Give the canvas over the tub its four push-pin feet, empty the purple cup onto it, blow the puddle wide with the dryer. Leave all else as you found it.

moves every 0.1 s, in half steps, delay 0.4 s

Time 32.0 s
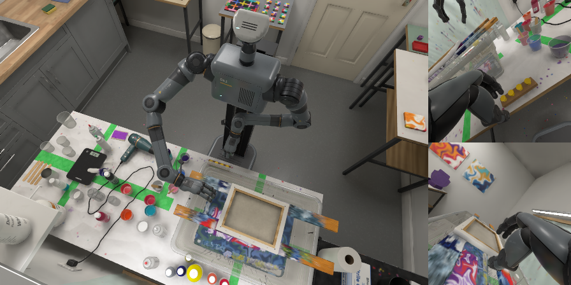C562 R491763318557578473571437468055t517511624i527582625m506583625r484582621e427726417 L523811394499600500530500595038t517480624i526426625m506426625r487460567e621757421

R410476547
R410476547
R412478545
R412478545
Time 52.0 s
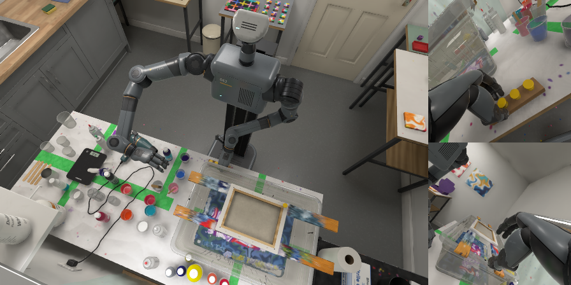C562 R438749347557578473570437467055t517511624i527582625m506583625r484582621e410710446 L516832381500600500530500596026t517476623i525433625m506433625r487460567e605762433

Lt500496500i500505500m500506500
Lt500501500i500501500m500506500
Li500499500m500506500
Lm500506500
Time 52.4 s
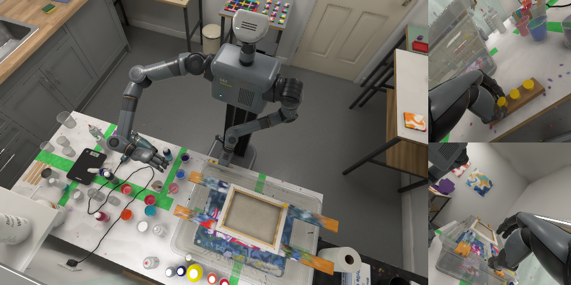C562 R438749347557578473570437467055t517511624i527582625m506583625r484582621e410710446 L516832381500600500530500596018t517472623i525438625m506438625r487460567e605762433

Lt501493499i500504499m500503499
Lt502479494i499512496m500507495r500500498
Lt500495500i500505500m500501500r500501500
Lt501494499i500504499m500503499
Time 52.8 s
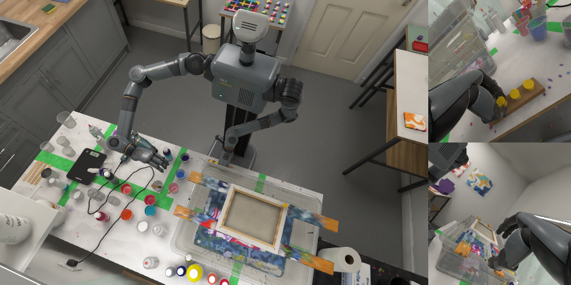C562 R438749347557578473570437467055t517511624i527582625m506583625r484582621e410710446 L516832381500600500530500596013t517472623i525439625m506445625r487460567e605762433

Lt503483494i499512495m500507497r500500498
Lt505469486i499517492m500514492r500500497
Lt505468485i499518492
Lt505472487i498519492m500508496r500500497
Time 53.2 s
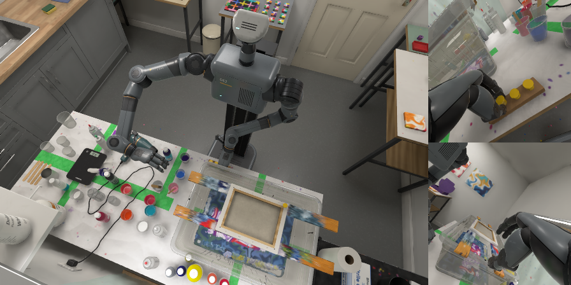C562 R438749347557578473570437467055t517511624i527582625m506583625r484582621e410710446 L516832381500600500530500596007t516468623i525440625m506449624r487460566e605762433

Lt504480493i499517494m500502500r500500497
hold
Lr500500497
hold
